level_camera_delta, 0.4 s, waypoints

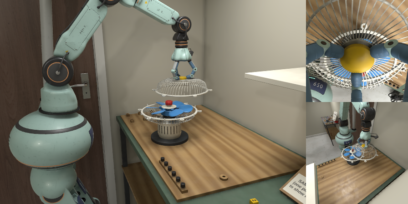R 130 223 1209, 0 100 0, 37 0 -93, 43, tips 0 -29 132, 26 14 132, -26 14 131. Base. Camera 494, -1 27 96, 100 3 0

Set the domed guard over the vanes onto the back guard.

R447504417500500500486t500515492i478489486m522488486 B500501500
